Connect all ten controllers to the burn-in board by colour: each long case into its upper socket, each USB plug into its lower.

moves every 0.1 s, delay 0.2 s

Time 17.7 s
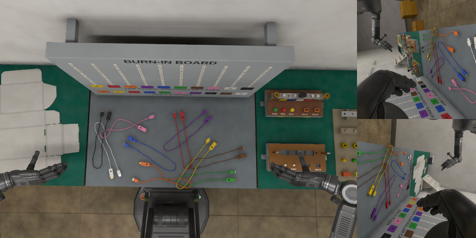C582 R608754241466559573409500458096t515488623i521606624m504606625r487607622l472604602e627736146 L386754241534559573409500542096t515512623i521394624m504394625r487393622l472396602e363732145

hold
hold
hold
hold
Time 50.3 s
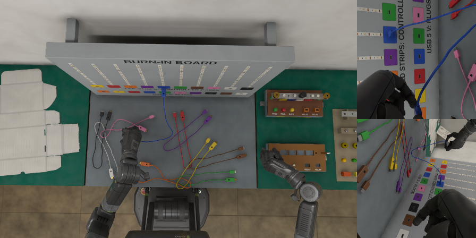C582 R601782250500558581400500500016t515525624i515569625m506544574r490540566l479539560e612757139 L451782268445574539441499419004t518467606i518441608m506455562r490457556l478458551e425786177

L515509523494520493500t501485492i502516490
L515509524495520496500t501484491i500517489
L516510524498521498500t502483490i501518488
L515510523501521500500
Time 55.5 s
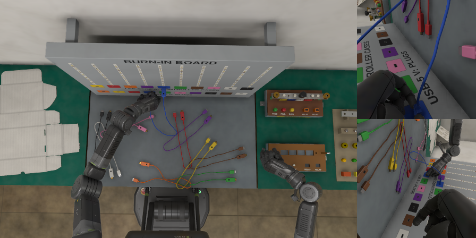C582 R601782249500558581400500500016t515525624i515569625m506544574r490540566l479539560e612756138 L472803314496560580401489504005t520467606i518441608m506454563r490457556l478458551e415770211

hold
hold
hold
hold
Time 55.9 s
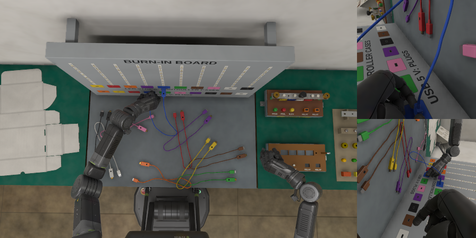C582 R601782249500558581400500500016t515525624i515569625m506544574r490540566l479539560e612756139 L472803315498561579400491504005t520467606i518441608m506454563r490457556l478458551e415769212

L499498507495499500500t498482490
L499497508492499500500
L499498508497499499500
L498501507507500499500
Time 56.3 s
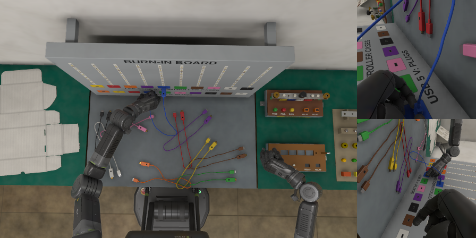C582 R601782249500558581400500500016t515525624i515569625m506544574r490540566l479539560e612756139 L472803315498562578400491504005t520467606i518441608m506454563r490457556l478458551e416769212

L498503505513500499500
L498503505513500500500
L498501505504500500500
L499499506494500500500
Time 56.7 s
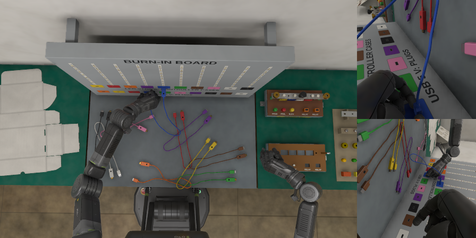C582 R601782249500558581400500500016t515525624i515569625m506544574r490540566l479539560e612756139 L472803316498559581400492504005t520467606i518441608m506454563r490457556l478458551e416770211

L499498507487500500500
L499498507488499500500
L499499507496500500500
L499501506506500500500
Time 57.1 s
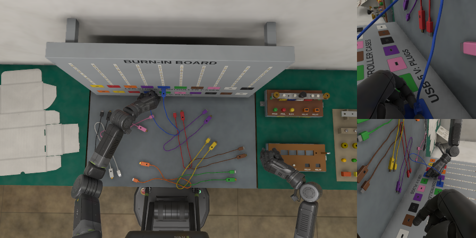C582 R601782249500558581400500500016t515525624i515569625m506544574r490540566l479539560e612756139 L472803316498561579400492504005t520467606i518441608m506454563r490457556l478458551e416769212

L498502505513500500500
L498503505513500500500
L498501506504500500500e503504497
L499499507495500500500t498482489
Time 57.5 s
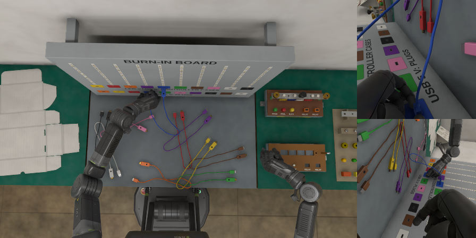C582 R601782249500558581400500500016t515525624i515569625m506544574r490540566l479539560e612756139 L472803316498557582400491504005t520467606i518441608m506454563r490457556l478458551e415770210

L499499507493499500500
hold
hold
hold
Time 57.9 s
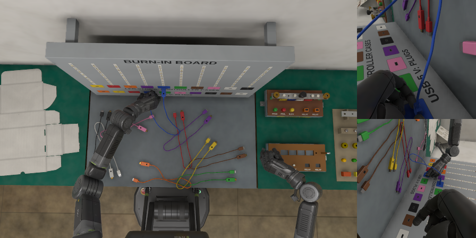C582 R601782249500558581400500500016t515525624i515569625m506544574r490540566l479539560e612757139 L472803316498559580400491504005t520467606i518441608m506454563r490457556l478458551e416770211

L499499508494500500500
L499498509491500500500
L499499509497500500500
L499501508507500499500t500482490
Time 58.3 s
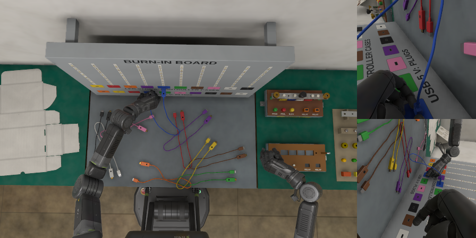C582 R601782249500558581400500500016t515525624i515569625m506544574r490540566l479539560e612757139 L472803316498562579400491504005t519467606i518441608m506454563r490457556l478458551e417769212

L498502508512500499500
L498503507512500499500
L498501507504500500500
L499500508495499500500
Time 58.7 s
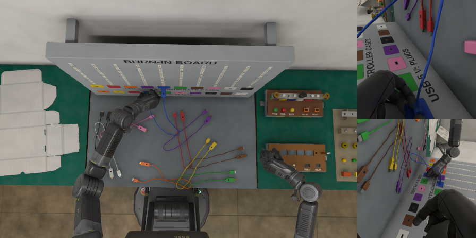C582 R601782249500558581400500500016t515525624i515569625m506544574r490540566l479539560e612757139 L472803316498559581400492504005t520467606i518441608m506454563r490457556l478458551e416770212

L499498509488499500500
L499498508487499500500
L499499508496500500500
L498501509505499500500
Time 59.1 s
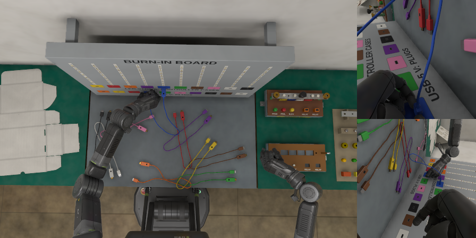C582 R601782249500558581400500500016t515525624i515569625m506544574r490540566l479539560e612757139 L472803317498561579400492504005t520468606i518441607m506454563r490457556l478458551e417769213

L498503509511499499500
L498503508511499499500
L498501508503500500500
L498500509494499500500
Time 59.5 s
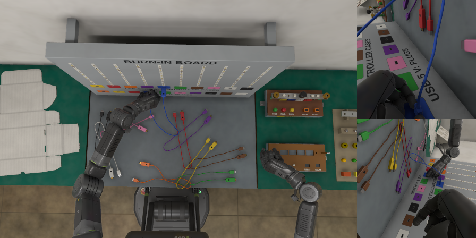C582 R601782249500558581400500500016t515525624i515569625m506544574r490540566l479539560e612757139 L472803317498558581400491504005t520468607i518441607m506454563r490457556l478458551e417770212

L499500509492499500500
L499500508
hold
hold
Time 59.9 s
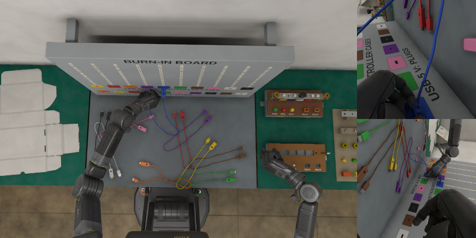C582 R601782249500558581400500500016t515525624i515569625m506544574r490540566l479539560e612757139 L472803317498560580400492504005t520468606i518441607m506454563r490457556l478458551e417769213

L498500503501499496500
L498500498502498493500
L499500498502498493500
L499500500
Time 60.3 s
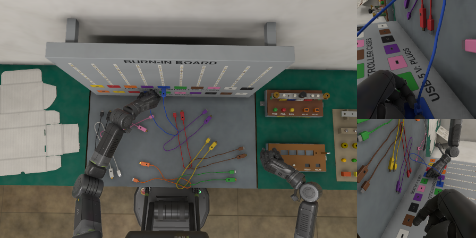C582 R601782250500558581400500500016t515525624i515569625m506544574r490540566l479539560e612757139 L472803317499559581400494503005t520468607i518441607m506454563r490457556l478458551e416770212

L500500501500500499500t501484490i504516490
Lt501482489i504517489
hold
hold
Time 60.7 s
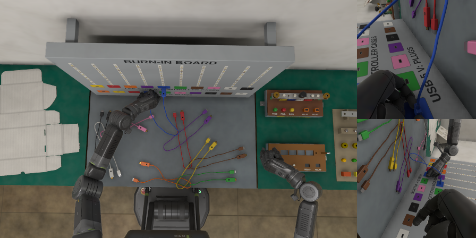C582 R601782250500558581400500500016t515525624i515569625m506544574r490540566l479539560e612757139 L472803317501558581400499502005t519468607i518441608m506454563r490457556l478458551e416771210

R489498506 Lt501486493i503514492
R479497512 Lt500495498i501505498
R468496519 Lt500501500i500499500
R462496522e508498518 L499499499t500502500
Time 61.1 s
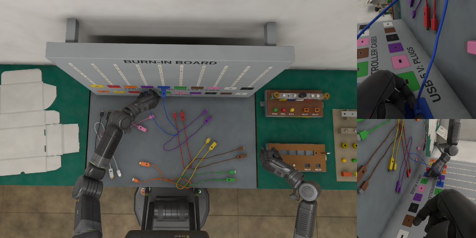C582 R599782251500559581400500500016t515525624i515569625m506544574r490540566l479539560e612757139 L472803317501558581400498502005t519468607i518441608m506454563r490457556l478458551e416771210

R454495526e509498525 L499494492t500503500i500498500
R452495527499500500500 L498487483i500497500
R456497525497502503500 L492481472t499505500i499493500m500501502r500501501l500501501
R464500519495504506500 L484480466t499505501i499492500m500502506r500500503
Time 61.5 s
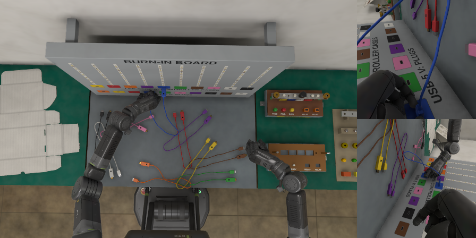C582 R584781260500559581400500500016t515525624i515569625m506544574r490540566l479539560e614756146 L472802315501558581400499502008t519470607i518440608m506454563r490457556l478458551e415771209

R469503515492506510500 L470482465t498504500m500502507r500501504l500502505e469502470
R472506514490508512500 L460485467t499501499m500501507
R474509514489510513500 L450490471t499500499m500500505r500503504
R475510513490511514500 L447493474m500500504r500502504l501500502
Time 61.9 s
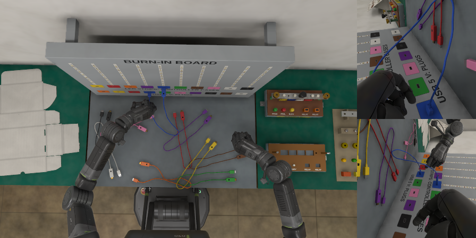C582 R570782267499565576401491507016t515525624i515569625m506544574r490540566l479539560e615758157 L465795302501558581400499502016t518476607i517432608m506457569r490458560l478460554e406773200

R475513513491512514500 L445494476
R475516513492514513500 L446494476r500500502l500500502e462479468
R473520514494516510500 L445494476500499499500r500500502l500500502
R471523515497518505500e452536504 L446495476
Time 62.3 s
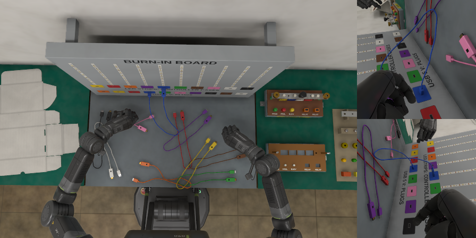C582 R561787272497575566406476524016t515525624i515569625m506544574r490540566l479539560e609765164 L445792292501558581400499502016t517475606i517431608m506457574r490460564l479461557e389767187

R471524514501518498500e441538501 L446495476l501500502
R472522513503517491500 L447495476r500500501
R476520512504515486500 L449494473499500500500l500500501
R478519512504513484500 L451492469
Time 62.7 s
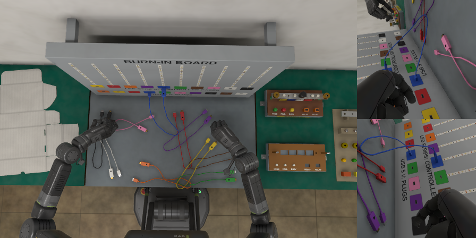C582 R550796278509577563415472545016t515525624i515569625m506544574r490540566l479539560e592778166 L423790282501558581400500501016t517475606i517431608m506457574r490460566l479461559e376757174

R481520510504511482500e447514501 L456491464
R483522509503510482500e458509503 L461489460
R487523508503509483500e468505504 L467489457500499500500
R490523507502508485500e475503504 L472489458e509498455
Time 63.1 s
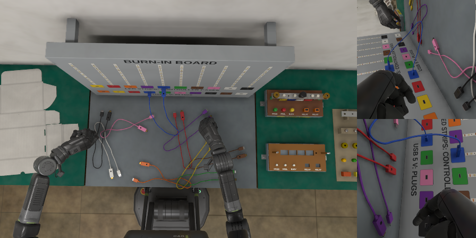C582 R542804282536569563420488559016t515525624i515569625m506544574r490540566l479539560e569787166 L405787269501559581400500502016t517475606i517431608m506457574r490460566l479461560e370748160

R494522504501505490500e488501503 L478491463
R498519502501503494500e499500502 L483492471
R501513501 L490496483
hold
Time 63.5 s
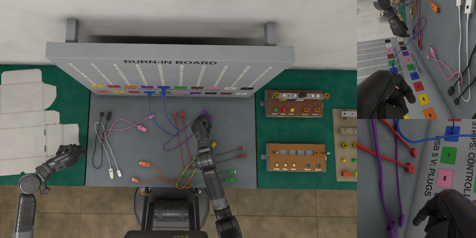C582 R538812284552560561425499566016t515525624i515569625m506544574r490540566l479539560e559788168 L394783253501558581400500501016t517475606i517431608m506457574r490460566l479461560e372746142

hold
hold
hold
hold
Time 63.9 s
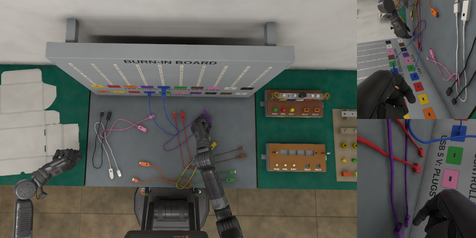C582 R538814284554558561425500566016t515525624i515569625m506544574r490540566l479539560e559788168 L392782250501558581400500501016t517475606i517431608m506457574r490460566l479461560e373746138

R502500500
R503500500 L503499501
R503500500 L503499502
hold
hold
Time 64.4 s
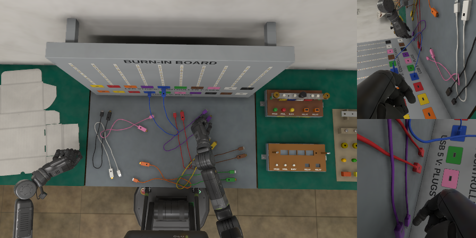C582 R539814284554558561425500566016t515525624i515569625m506544574r490540566l479539560e560788168 L392782250501559581400500501016t517475606i517431608m506457574r490460566l479461560e373746138

R501500501
hold
R501502501t501504500i500496500
R501508501t500505500i500495500e506499503
R500514501i500495500e510498505
R501515501t500504500i500495500e510498505
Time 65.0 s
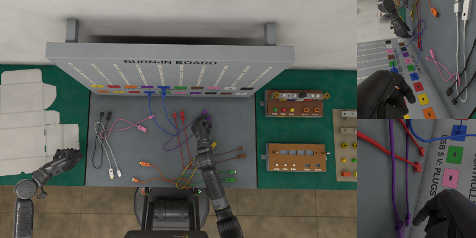C582 R539815284554559561425500566013t515527624i515567625m506544574r490540566l479539560e560788168 L392782250501559581400500501016t517475606i517431608m506457574r490460566l479461560e373746138

R501512501499500501500t500504500i500495500e506499503
Rt500504500i500497500e503500502
Rt500502500i500500499
R501502500t501504499i501495499l500500499
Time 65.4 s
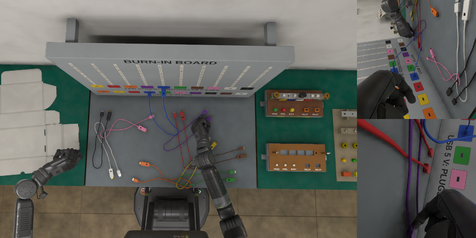C582 R539820284553559561425500566006t515531624i515562626m506544574r490540566l479539560e563788169 L392782250501558581400500501016t517475606i517431608m506457574r490460566l479461560e373746138

Rt502509497i502489497m500500497r500500497l500500498
Rt502512496i502485496l501500497
Rm500500497r500500497
Rt502513496m500500497r500500497l501501497
Rm500500497
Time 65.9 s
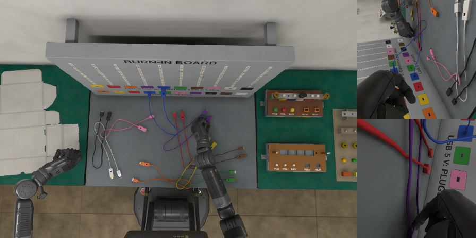C582 R539820284553559561425500566005t515532624i515561626m506544572r490540564l479539558e564788169 L392782250501558581400500501016t517475606i517431608m506457574r490460566l479461560e373746138

Rm500500497r500500497l500500498
Rm500500497r499500497l500500498
Ri502486495m500500497l500500498
R501497500t503523491i504477490m500500497r500501498l500501498e505499502
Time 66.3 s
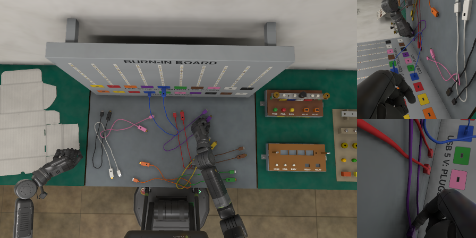C582 R539820284553559561425500566004t515533624i515560626m507544569r491540561l479539555e564788169 L392782250501558581400500501016t517475606i517431608m506457574r490460566l479461560e373746138

R501491500t504532486i506468484m500500497e512497506
R501483501t504531486i505469484r500501499l500501499e515497508
R499477502t504523491i501476489m500501498r499501498l500501499
R495472502500498500500t505514495i501484494m500501498
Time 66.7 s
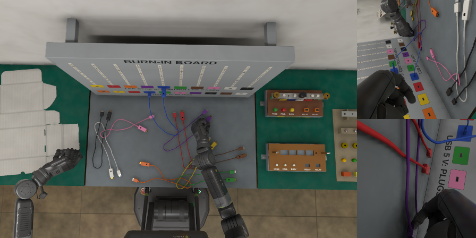C582 R539819284553559560425500566003t514534624i519560626m507544565r490541558l479540552e566787170 L392782250501559581400500501016t517475606i517431608m506457574r490460566l479461560e373746138

R489469502500495500500t506514496i500485494r500501499l500501499
R481469503500493500500i499484494r500502499
R472470504500491500500i501485495
R463473505500489500500
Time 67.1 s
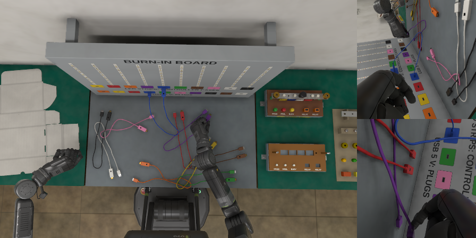C582 R537809284552559562423500564005t514533624i517560626m507545562r490542556l478541551e570786173 L392782250501558581400500501016t517475606i517431608m506457574r490460566l479461560e373746138

R456475507500487500500
R452476507500484500500
R450476507500483500500
R449476507500482500500t501516495i503484494
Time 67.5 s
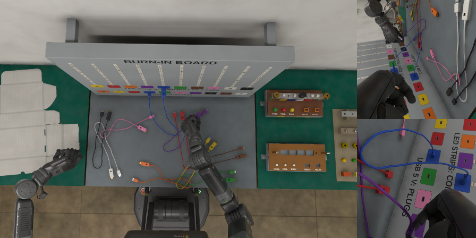C582 R523797286542559569415500552005t517533624i515560626m507545562r490543556l478542551e568785181 L392782250501559581400500501016t517475606i517431608m506457574r490460566l479461560e373746138

R447475507500481500500t500516495e499484543
R449476507500482500500t500519493i503481492e498481544
R453478507499484500500t501523491i504478490
R455480507499485501500t502525490i505475489
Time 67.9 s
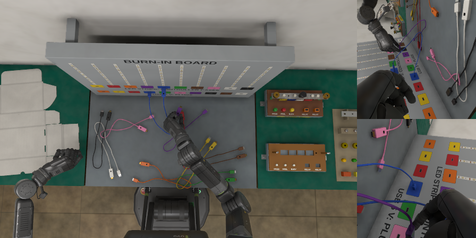C582 R501788289525558577405500531005t517533624i516560626m507545562r490543556l478542551e566782195 L392782251501559581400500501016t517475606i517431608m506457574r490460566l479461560e373746138

R459481507500487501500t501521492i502478491 L501499500
R464483510500490501500t503518494i499482493
R470486513500492501500t503515495i503484494
R479491517500493500500
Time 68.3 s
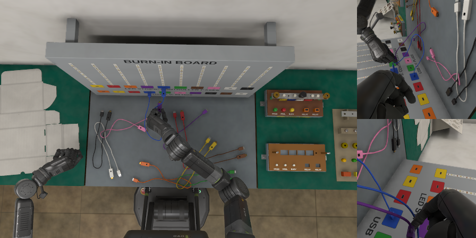C582 R482780291509559580401501511004t514533624i515559625m507545562r490543556l478542551e561775209 L392782251501559581400500501016t517475606i517431608m506457574r490460566l479461560e373746138

R487495520500495500500
R494498520
R498500518500499501500
R501501511
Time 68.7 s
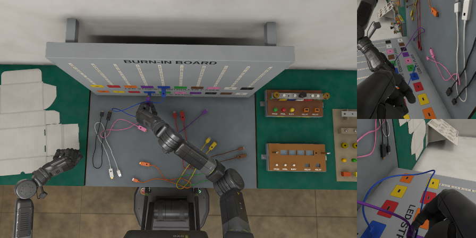C582 R472776297502559581400501502005t514532624i516560625m507545562r490543556l478542551e556769217 L392782251501559581400500501016t517475606i517431608m506457574r490460566l479461560e373746138

R502500505
hold
hold
hold
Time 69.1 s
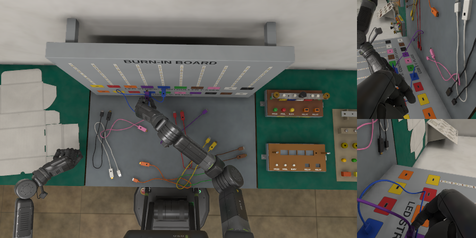C582 R471777302501559581400500501005t514532624i516560625m507545562r490543556l478542551e555767220 L392782251501559581400500501016t517475606i517431608m506457574r490460566l479461560e373746138

hold
hold
hold
hold
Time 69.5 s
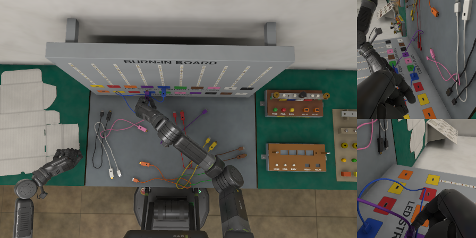C582 R472777302501559581400500501005t514532624i516560625m507545562r490543556l478542551e555767220 L392782251501559581400500501016t517475606i517431608m506457574r490460566l479461560e373746138

hold
hold
hold
hold
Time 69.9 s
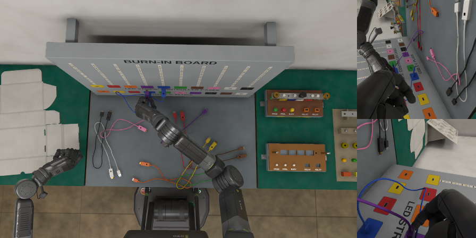C582 R472777302501559581400500501005t514532624i516560625m507545562r490543556l478542551e555767220 L392782251501559581400500501016t517475606i517431608m506457574r490460566l479461560e373746138

R500499502499501502500
R500499505499502503500
R500499506499502504500
R501499506499502504500
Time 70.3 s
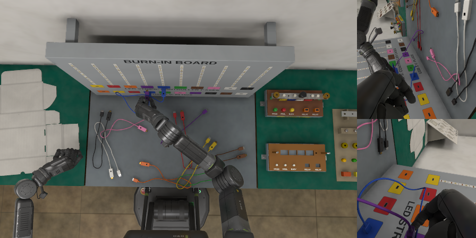C582 R472777302501559581400500501005t514532624i516560625m507545562r490543556l478542551e555767220 L392782251501559581400500501016t517475606i517431608m506457574r490460566l479461560e373746138

R501499505
R501499504
R501499504500500497500
R501499504500499494500
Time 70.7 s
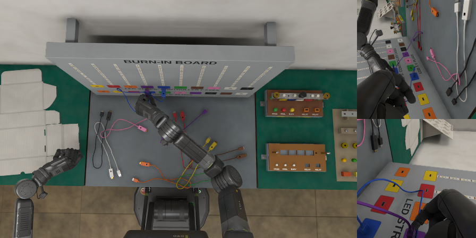C582 R471777305500560580400495504005t514532624i516560625m507545562r490543556l478542551e553767220 L392782251501559581400500501016t517475606i517431608m506457574r490460566l479461560e373746138

R500499504500498491500
R501500504500498491500
R502500504500498499500t502519494i503481493
R504500504500499506500t502523492i504478491
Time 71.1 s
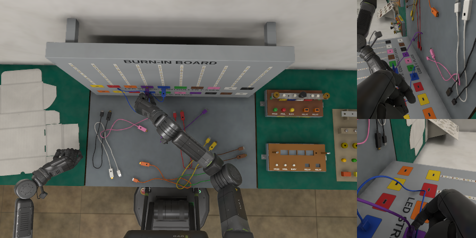C582 R471776306503560580400502502005t515532624i516559625m507545562r490543556l478542551e553765222 L392782250501559581400500501016t517475606i517431608m506457574r490460566l479461560e373746138

R504500505500499503500t502526490i504475489
R502500506500499496500t503529488i504472486
R501500506500499496500t502531486i501469484
R502500507500500501500t502533485i503467483
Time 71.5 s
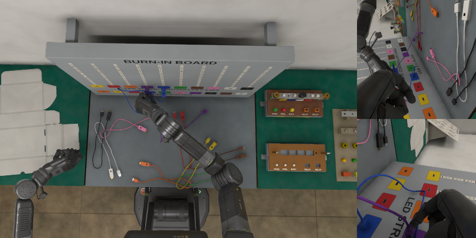C582 R472776307501560580400501501004t517533624i520560626m507545562r490543556l478542551e554764223 L392782250501558581400500501016t517475606i517431608m506457574r490460566l479461560e373746138

R503501506
hold
hold
hold
